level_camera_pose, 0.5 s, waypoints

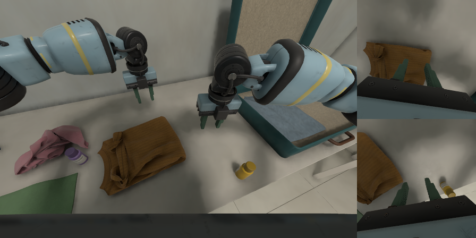R 111 326 261, -1 100 2, 100 1 9, 43. L -140 324 401, 0 100 -1, 93 1 37, 43. Base. Head 0 49. Camera 501, 0 75 66, 100 0 0
R528582315499600502600501509043 L465581350500600499593501537043 B500500500 E500500

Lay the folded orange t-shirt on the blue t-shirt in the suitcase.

R525582313498600506594504466046 L467582350501600497592501540048 E500501
